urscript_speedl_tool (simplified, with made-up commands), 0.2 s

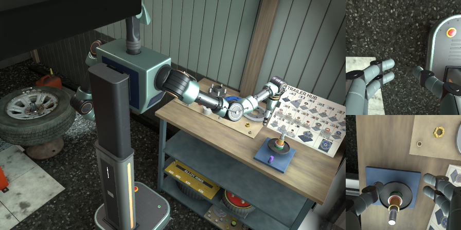R 593 992 1266, -1 100 0, 44 0 90, 65, tips 0 -41 145, 12 40 146, -12 40 147. L -377 1434 1431, -11 99 6, 74 12 -67, 30, tips 0 24 145, 12 -23 147, -12 -23 147. Base. Camera 2028, 4 62 79, 100 -6 0

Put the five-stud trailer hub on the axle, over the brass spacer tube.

right: speedl(in_tool([-0.001, 0.001, 0.001, 0.00, 0.00, 0.00]), a=5)
right: rq_move(124)
right: set_thumb([0.000, 0.000, 0.000])
right: set_index([0.000, 0.000, 0.000])
right: set_middle([0.000, 0.000, 0.000])
left: speedl(in_tool([0.000, 0.000, 0.000, 0.00, 0.00, 0.00]), a=5)
left: rq_move(195)
left: set_thumb([0.000, 0.000, 0.000])
left: set_index([0.000, 0.000, 0.000])
left: set_middle([0.000, 0.000, 0.000])
set_base([0.017, 0.275, 0.02])
